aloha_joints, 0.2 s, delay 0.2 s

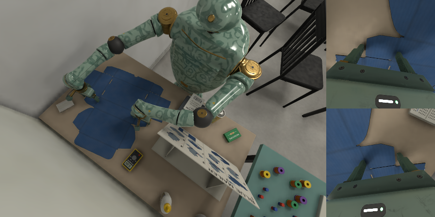R joints 78 33 -61 40 102 -107 19, 624 -392 14, -1 4 -100, 31 -95 -4, 89. L joints 95 -1 -105 68 116 -85 110, 517 -49 15, 2 -5 -100, 28 -96 5, 91. Torso joints 298. Base. Camera 662 172 897, -31 -18 -93, -65 76 7
[1.651, -0.015, -1.836, 1.184, 2.024, -1.480, 1.925, 0.82, 1.364, 0.579, -1.065, 0.705, 1.784, -1.862, 0.338, 0.81, 0.298, 0.000, 0.000, 0.000]

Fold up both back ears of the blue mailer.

[1.644, -0.045, -1.829, 1.141, 2.035, -1.487, 1.914, 0.83, 1.349, 0.597, -1.064, 0.768, 1.802, -1.875, 0.383, 0.81, 0.297, 0.000, 0.000, 0.000]
